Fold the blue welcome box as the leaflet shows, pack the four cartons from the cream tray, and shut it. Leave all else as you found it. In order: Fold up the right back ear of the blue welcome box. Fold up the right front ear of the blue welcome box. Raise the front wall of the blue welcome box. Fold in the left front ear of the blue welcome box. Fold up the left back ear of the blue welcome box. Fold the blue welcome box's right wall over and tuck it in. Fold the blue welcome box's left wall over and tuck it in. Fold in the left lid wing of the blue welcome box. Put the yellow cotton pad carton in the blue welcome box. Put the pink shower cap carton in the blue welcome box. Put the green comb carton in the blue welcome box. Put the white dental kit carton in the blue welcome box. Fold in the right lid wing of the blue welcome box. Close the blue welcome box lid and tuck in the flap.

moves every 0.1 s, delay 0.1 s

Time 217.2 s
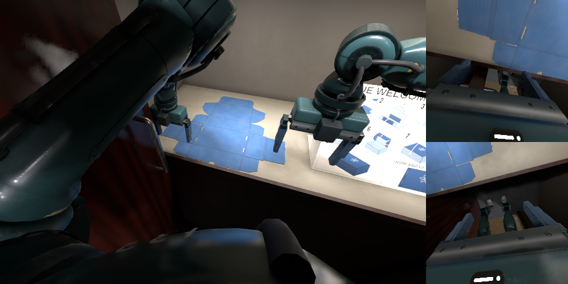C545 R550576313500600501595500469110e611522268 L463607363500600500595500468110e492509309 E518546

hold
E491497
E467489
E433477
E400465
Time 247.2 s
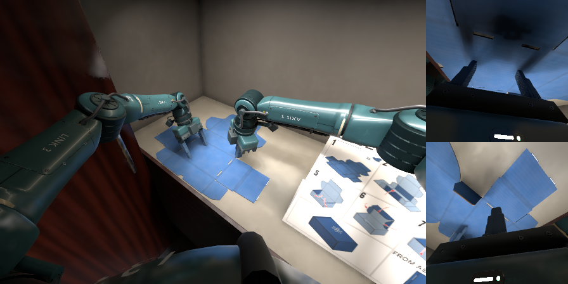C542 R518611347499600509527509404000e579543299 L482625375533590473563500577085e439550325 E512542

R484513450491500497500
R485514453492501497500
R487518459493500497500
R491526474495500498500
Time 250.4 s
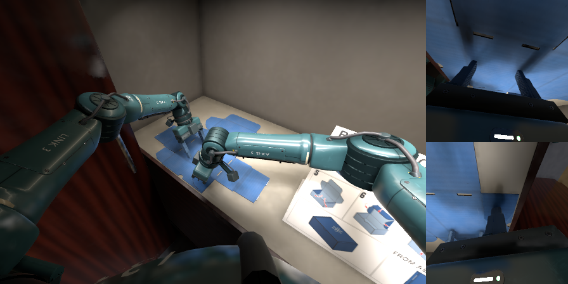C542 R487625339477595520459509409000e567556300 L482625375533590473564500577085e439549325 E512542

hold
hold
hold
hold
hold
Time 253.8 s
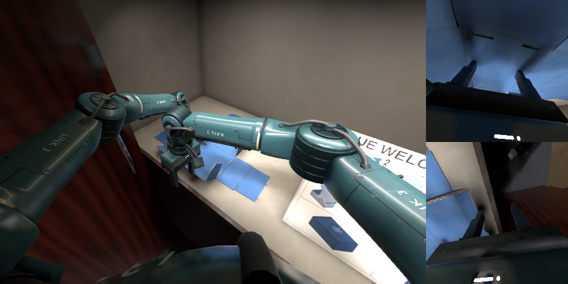C542 R473616330495600494437492422058e543551300 L482625375533590473563500578085e439549325 E512542

hold
hold
hold
R507501508507499499500 L499508499
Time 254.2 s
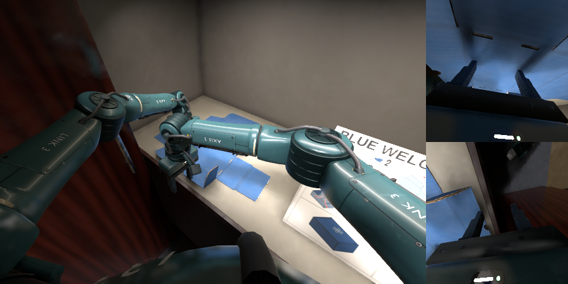C542 R472619328495600494438492422059e542552299 L483625375534590473563500578085e439549324 E512542

R513502516514499498500 L499512499
R517504519516499497500 L499513499
R516507520516499497500
R514510519515499497500 L499513499
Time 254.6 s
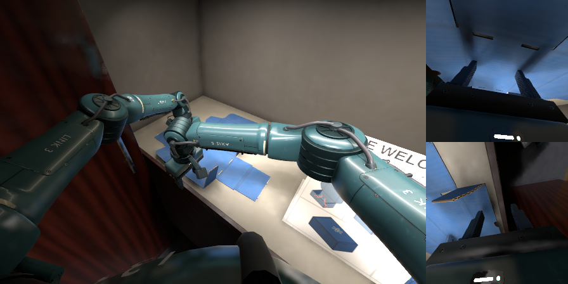C542 R478620335498599515439511422059e548550301 L483625376534590473563500578085e440550325 E512542

R513511517513499496500
R511508515508500497500
R509502514504500498500
R507494511500500501500
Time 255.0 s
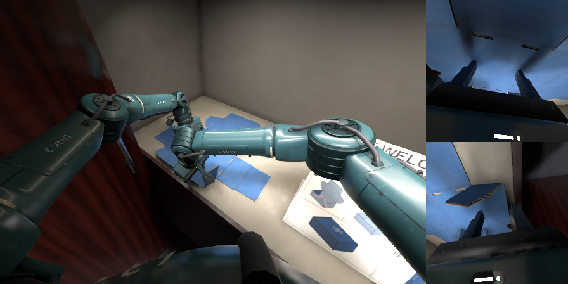C542 R483622341502596528440524423060e550549301 L483625376534590473563500578085e440550325 E512542

R506488509498500504500
R508486512498500507500
R509489513498499510500
R510493514499499513500
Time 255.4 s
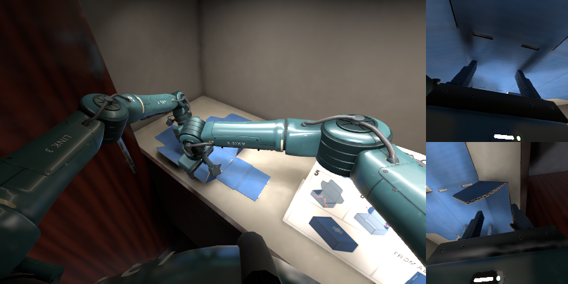C542 R485617344492596525439515422061e557548302 L483625376534590473563500578085e441550325 E512542

R510498514500499516500
R510504514501499516500
R511508514502500515500
R508508510502501509500
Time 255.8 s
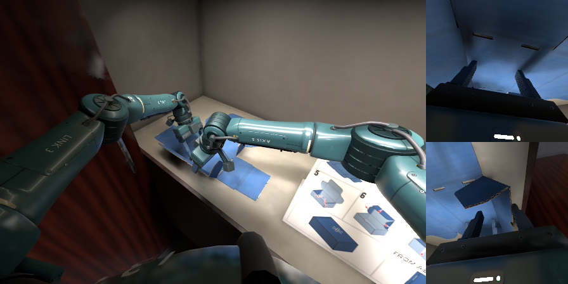C542 R487616347468592525439501421062e570552300 L483625376534590473562500578085e441550325 E512542

hold
hold
hold
R504504505500500499460
R504505505500500499460
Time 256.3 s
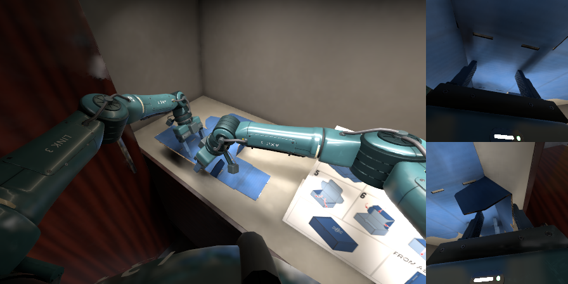C542 R488616348466590526439500421061e572553299 L483625376534590473562500578085e441550325 E512542

R504508505500501499460
R504512505500501499460
R502513504500501499461
R502513503
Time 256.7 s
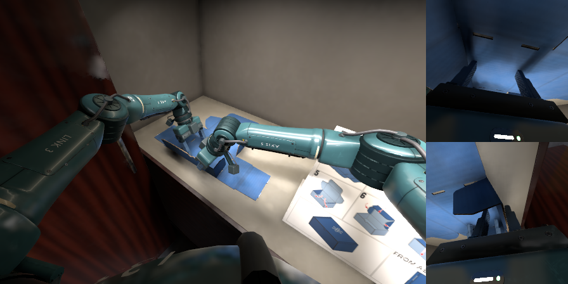C542 R488618349466590526439500421025e572555299 L483625376534590473562500578085e440550325 E512542

hold
R502506503
R501504502499500500500
hold
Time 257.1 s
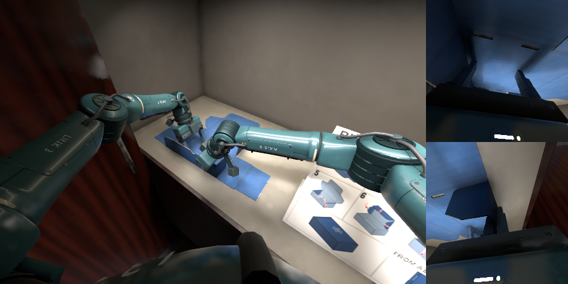C542 R489620349467590527439501421003e572555299 L483625376534590473562500578085e440550325 E512542

hold
L499504498
L499495498500500501500
L499485498
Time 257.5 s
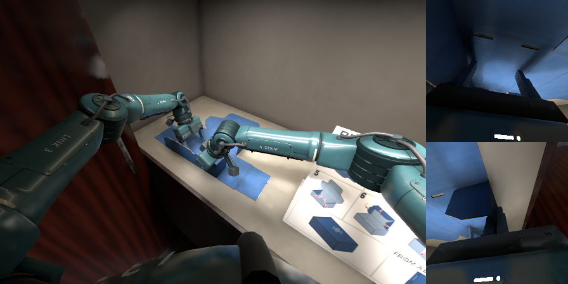C542 R489620349466590527439501421003e572555298 L483624375533590473563500578085e439549324 E512542

R500504499 L500478498
R502504489499502500500 L503484490501501500500
R503504478499504500500 L506493480500503500500
R504504473499505500500 L507497475500504500500
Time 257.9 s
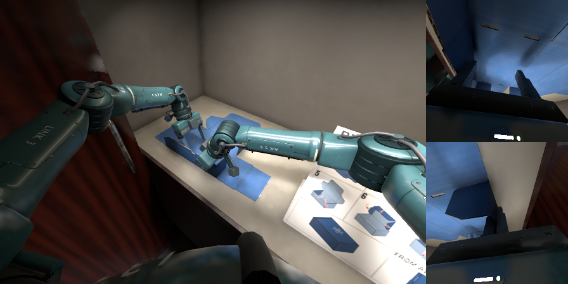C542 R489620346467590528437501422003e574555297 L484618372533591473563500578085e432541324 E512542

R504504472498505500500 L507497474500504500500
R504504472498504500500 L507497474500504500500e489485498
R504504472499504500500 L507497474500504500500
R505505472498505500500 L507497474500504500500
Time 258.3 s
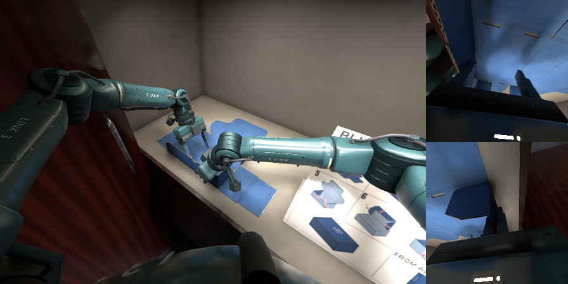C542 R491620335469590530433502426003e579554296 L487617361531591472568500574085e426535323 E512542

R504505474498505501500 L506498476499504500500
R503505483 L504498485
hold
R501505498
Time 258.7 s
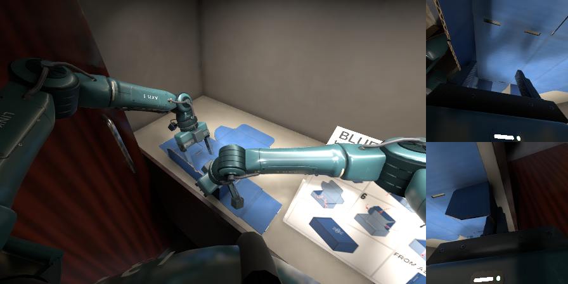C542 R492620327470590531430501428003e581555295 L489616353530591470571500571085e424533322 E512542

hold
L499499502501500501460
R501508498 L494491508503496504460e495495498
R501511498 L488482515505492508460e494488497
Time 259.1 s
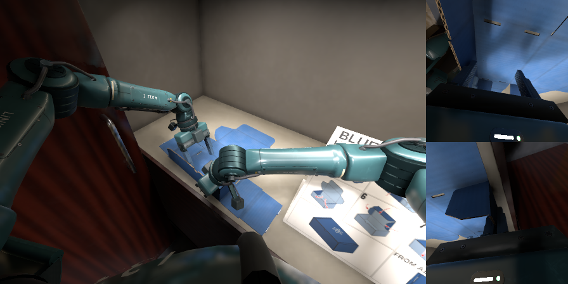C542 R492620327470590530430501429003e581555295 L488615353529591471570500571075e424532322 E512542

R500514498 L481481516506490510460e492483495
R501517498 L476486514507489512460e489485494
R501518498 L474488513508488513460e488487494
L474488513508488512460e488489494
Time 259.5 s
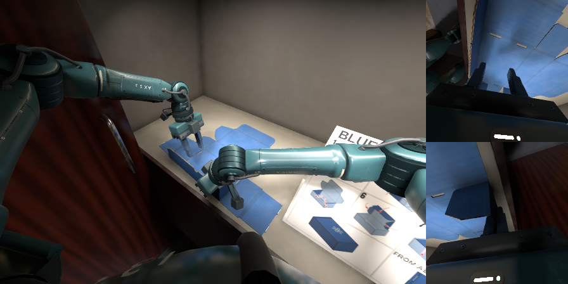C542 R492621328470590531430501428003e581556296 L480608360518597484558503581039e419526320 E512542

L470489509507489511465e484491492
L467492502506491510500e479495490
L466497493e473497487
L468502487501499502500e471500486
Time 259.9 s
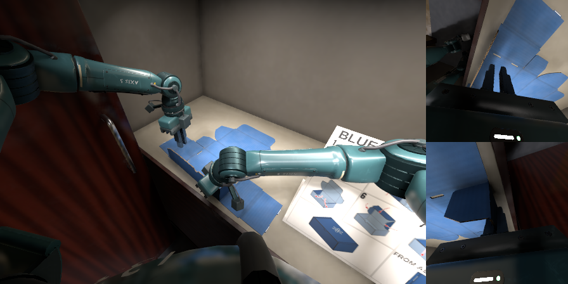C542 R492621327470590531430501428003e581556296 L467603361504600496545502589003e411523316 E512542

L470509485e472504486
L475516487e475513488
L484526492e486518495
L494532499
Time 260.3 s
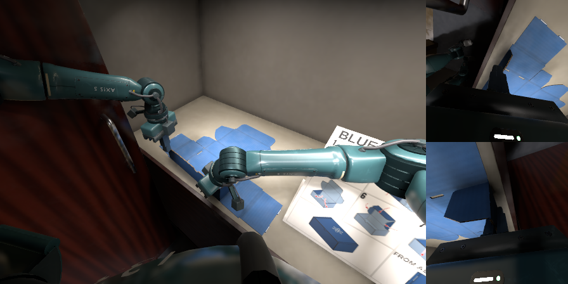C542 R492621328470590531430501428003e581556296 L455608355504600497545501589000e400527311 E512542

L501528510499502499500
L506520518498504498500
L513511522497508496500
L519504521496511494500
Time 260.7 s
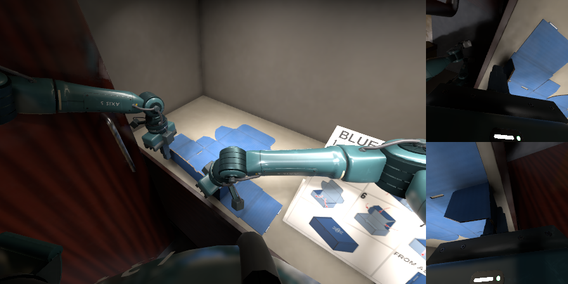C542 R492621327470590531430501428003e581556295 L456618360505600494549503587000e406533315 E512542

L525500517495514492500
L529500510495514491500
L531501499495512490500
L529501490495510491500
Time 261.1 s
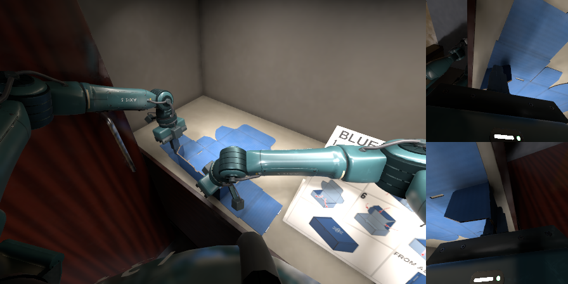C542 R492621328470590531430501429003e581556295 L467618365515598485565502576000e414539320 E512542

L523501481494506492500
L517501474494502493500
L509501474495500495500
L502500479497499496500e487498495
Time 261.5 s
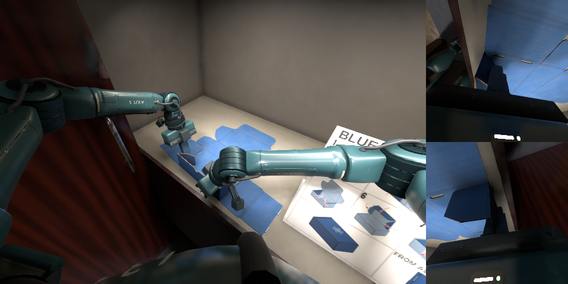C542 R492621327470590531430501429003e581556295 L476618356524594476571500571000e413541319 E512542

L499500488498499498500
hold
hold
hold
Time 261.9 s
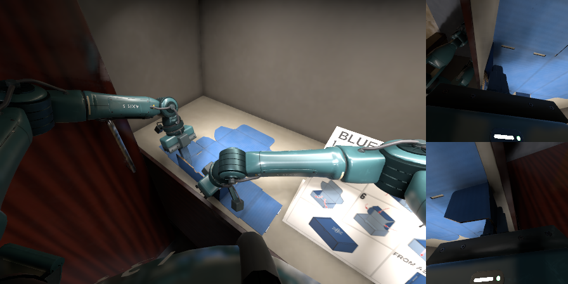C542 R492621327470590532430502428003e581556295 L476618352527593474570500571000e411540318 E512542

hold
L499502503
L493502521503500504500
L486502540507500508500
L477501539508497510500
L473501527508495510500
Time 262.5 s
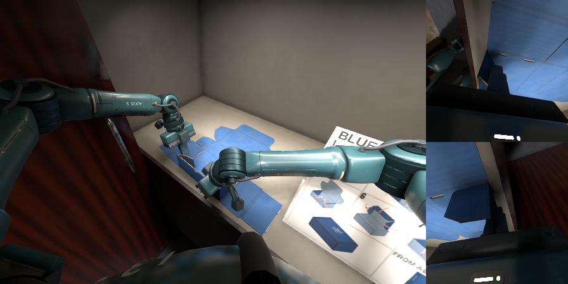C542 R492621327469590531430501428003e581556295 L472619362520596480570500572000e415540320 E512542

L482501521508502508500
L497501520507512505500
L506502519505517503500
L507502519505518503500
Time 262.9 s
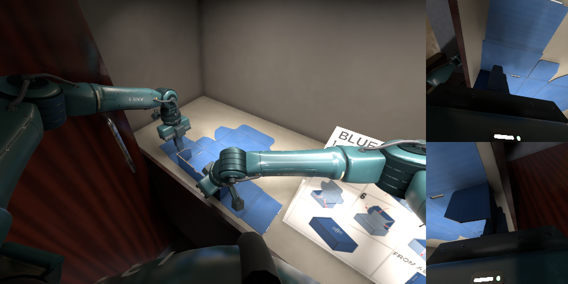C542 R492621327469590531430501428003e581556295 L467619370509599489575500566000e419539321 E512542

L507501519505518503500
L508501519506518502500
L509502519506518502500
L508502519505518502500
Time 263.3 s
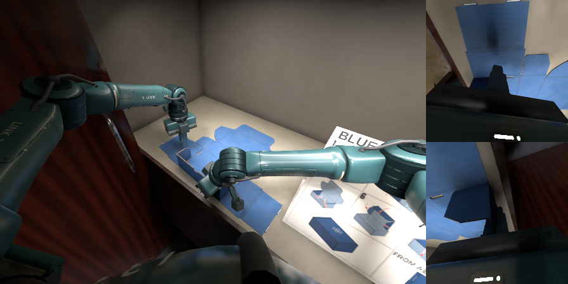C542 R492621327469590531430501428003e581556295 L470619378504600495590499544000e427541323 E512542

L508501519505518503500
L508501519505518503500
L509501519506518502500
L508501519505518502500
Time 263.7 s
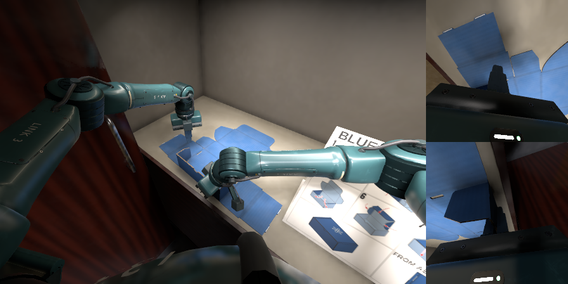C542 R492621327469590531430501428003e581556295 L474619385499600502598500519000e435543325 E512542

L508501520505519502500
L509502519505518502500
L509502519506518502500
L508504519506518503500
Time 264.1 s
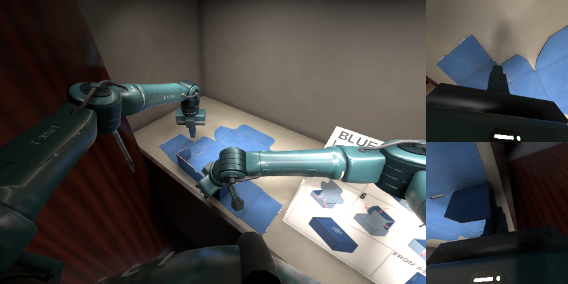C542 R492621327469590531430501428003e581556295 L477619393498600510600503492000e443545325 E512542

L507512516505514502500
L505521511503510501500
L502521507
L501517503
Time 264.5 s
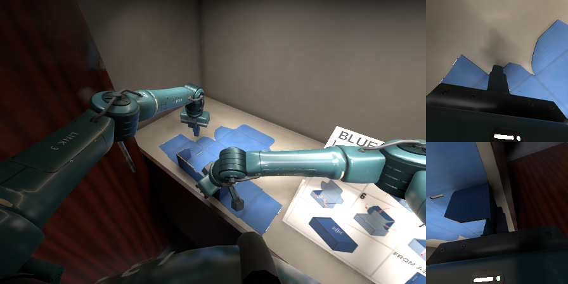C542 R492621327469590531430501428003e581556295 L480624398498599516596506473000e451551324 E512542

L500510501500500500500
hold
hold
L502504499
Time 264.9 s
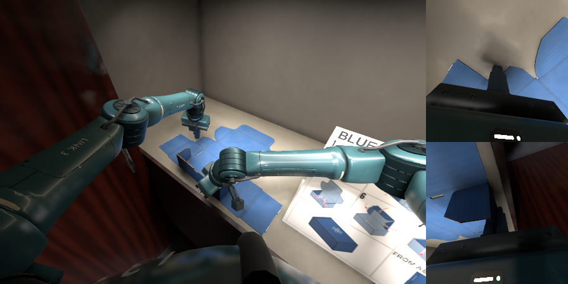C542 R492621328469590531430501428003e581556296 L480626399498599517596506473000e452553324 E512542

L504503498
L506503496
L507502495
L505498496
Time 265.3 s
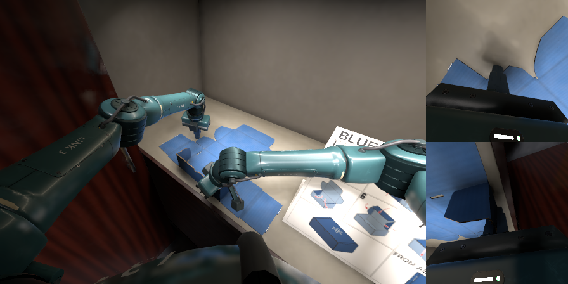C542 R492621327469590531430501428003e581556295 L481626398498599517596507473000e450552324 E512542

L505492496
L505486495498498499500
L508484492497496498500
L511484490495491497500
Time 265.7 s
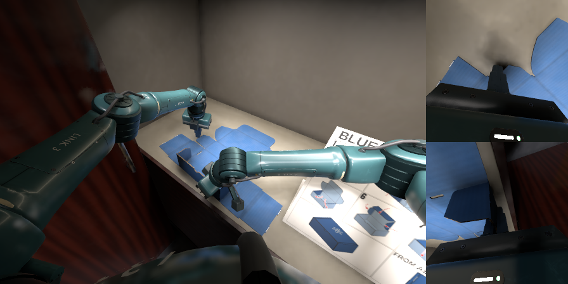C542 R492621327469590531430501428003e581556295 L482622397498599517597507475000e448547324 E512542

L512486488493487496500
L514491486492484495500
L515496485492483495500
L516501485492484496500
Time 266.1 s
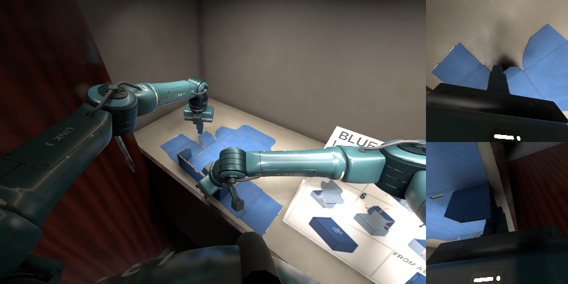C542 R492622327470590531430501429003e581556296 L485615394500599510600500494000e449544325 E512542

L517505484492484497500
L514504488493483497500
L512503489493483497500
L512504489493483498500
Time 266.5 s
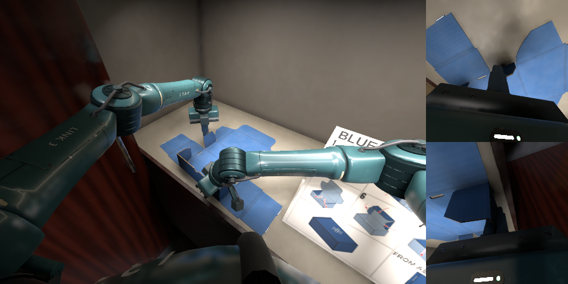C542 R492621327470590531430501429003e581556295 L491615388504600501598496518000e452546324 E512542

L512506489492483499500
L512507490492483499500
L512508490493484499500
L512512490493484499500
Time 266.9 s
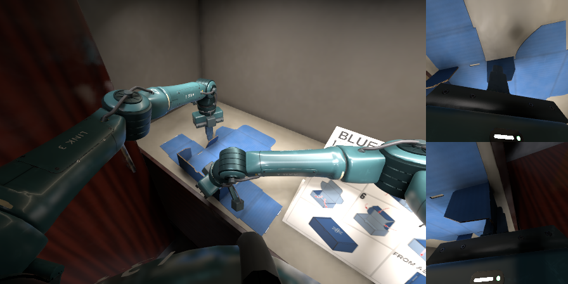C542 R492621327470590531430501429003e581556295 L496617383507599491590498543000e457549323 E512542

L512517490493485499500
L510518492495490500500
L507516494498496500500
L504510497
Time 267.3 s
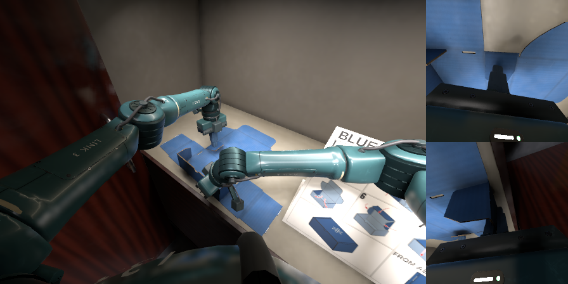C542 R492621327470590531430501429003e581556295 L501623378509598485582501558000e462553321 E512542

hold
L500503501500500500500
hold
hold
L497499501499496501540
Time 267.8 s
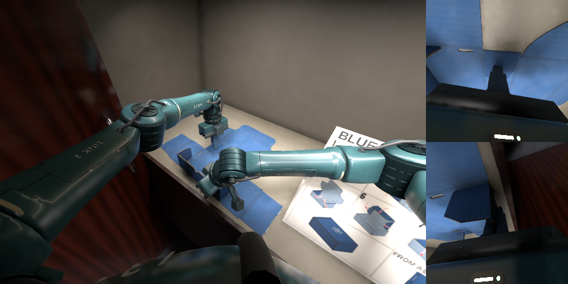C542 R492621327470590531430501429003e581556296 L501625378510598486581501558000e462554322 E512542

L495495501499491501540
L493492502499488502540
L492491503499489502540
L490489503499493501540e488488505
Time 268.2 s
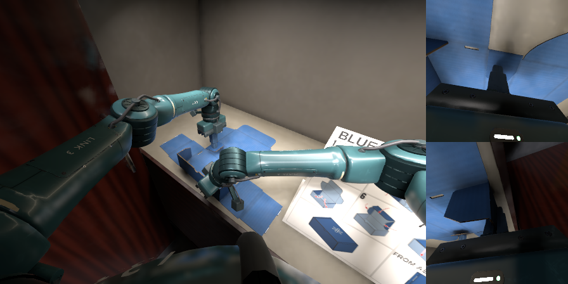C542 R492621327470590531430501429003e581556295 L499621378509599486572503570000e457551323 E512542

L486488504499498500540
L482488506499500500540
L481491508500500500540
L482497510502500500540
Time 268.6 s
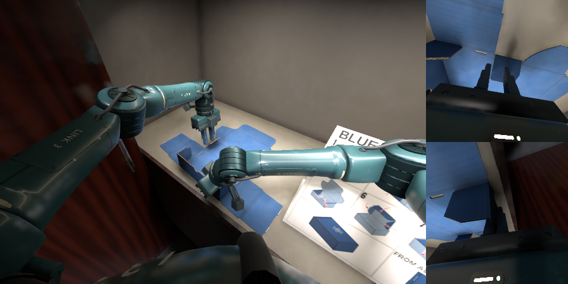C542 R492621327470590531430501429003e581556296 L492616380510598486570504571035e451546325 E512542

L484501511503500501540
L490506512505500501540
L497508513505500501500
L502510512504500501500
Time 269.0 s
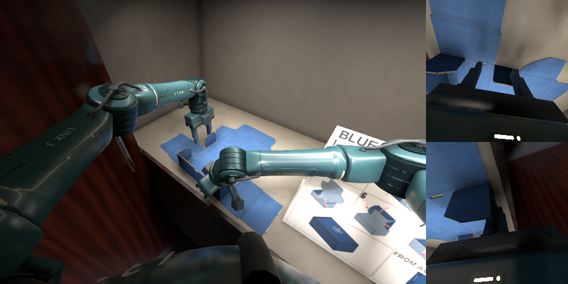C542 R492621327470590531430501429003e581556296 L488617385508599492570500571071e449546325 E512542

L507510511504500501500
L509510511504500501500
L509509510503500501500
L508508504502500501500
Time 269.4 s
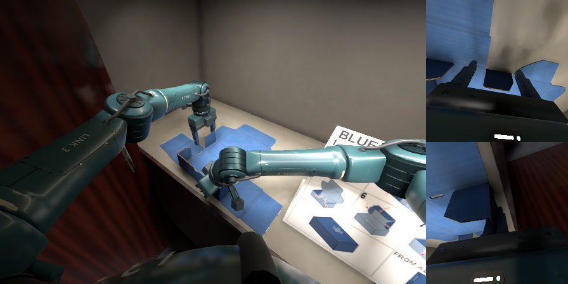C542 R492621327470590531430501429003e581556296 L491621389507600497570497571084e459551323 E512542

L507506497
L505505494501500501500
L504504492
L499503492
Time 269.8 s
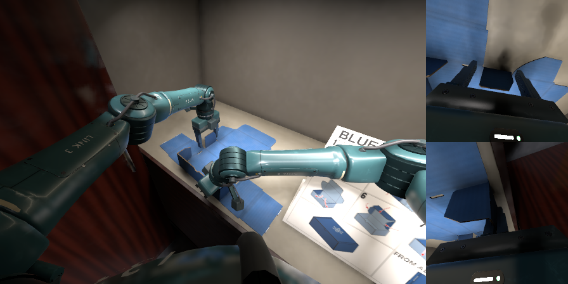C542 R492621327470590531430501429003e581556296 L494622386506600499570497571084e455549324 E512542

L493502492
L494501495
hold
L499502498
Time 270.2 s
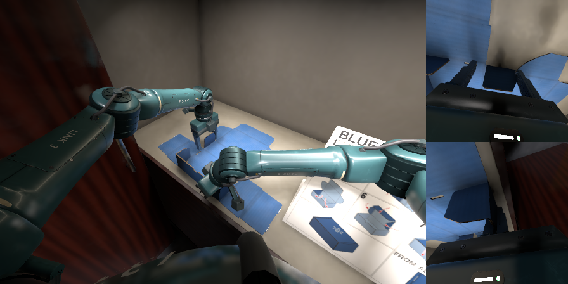C542 R492621327469590531431501428003e581556295 L492622384506600499570496571086e449547325 E512542

hold
hold
L496497499499499500500
L494491498499498500500
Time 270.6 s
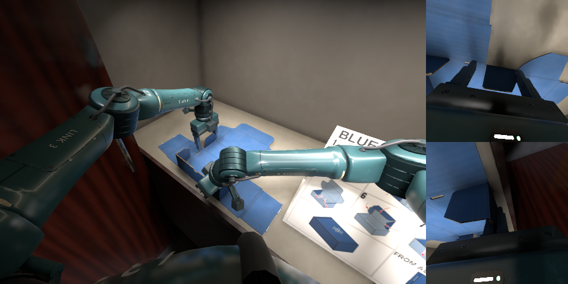C542 R492621327469590531431500428003e581556295 L492622384507600500569496572085e447546325 E512542

L492487497
L492487495
L491488494498500502500
L491488492497500502500
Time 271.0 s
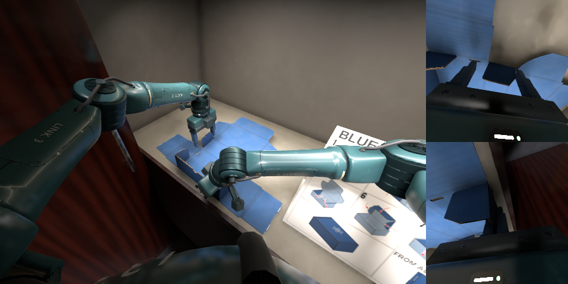C542 R491621327469590530431500428003e581556295 L489616382506600500568496573086e442541325 E512542

L490488490496500503500
L488487487496500503500
L487489485496501504500
L485491484495501504500
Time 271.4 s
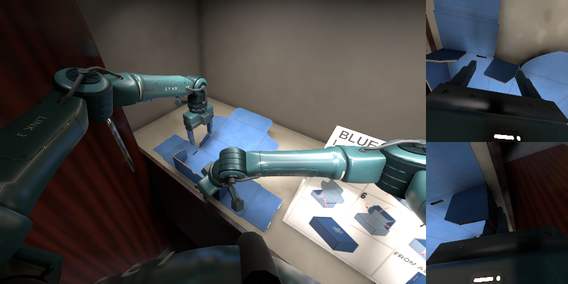C542 R491621326468590530431500427004e581556295 L485610378503600497568500573086e436536325 E512542

L485495483495501504500e488488498
R504514502499503498500 L485497483496500503500
L485501482
L484505483497500502500
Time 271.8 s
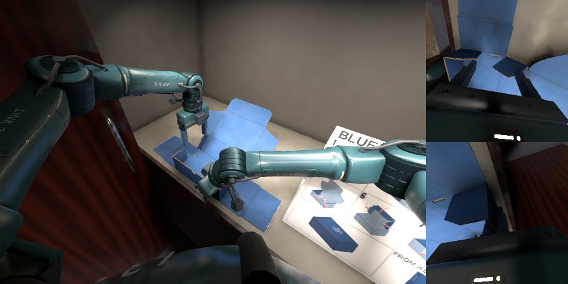C542 R491621326468590530431500428004e581556296 L480607371500600494568504573086e429532324 E512542

L485510485
L487514488498500501500
L490518493500500500500
L493521496500500500500
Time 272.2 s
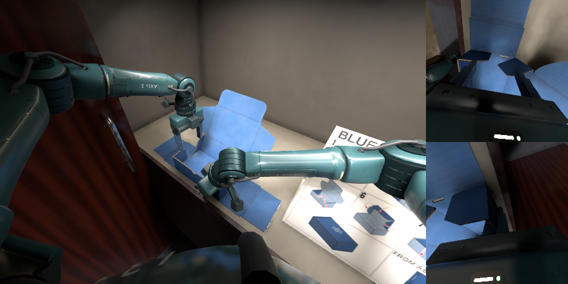C542 R491621327469590530431500428004e581556296 L477607367503600496568500573085e422530322 E512542

L495521498498500501500
hold
hold
hold
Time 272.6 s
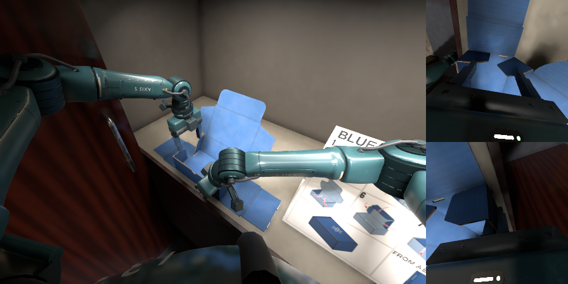C542 R491621327469590531431501428004e581556296 L477608368507600499568496573085e419531322 E512542

L493517497493499507471
R504514502498502499500 L492515496491498509500
R504514502498501499500 L491515497490497510500
L492514498490496510500
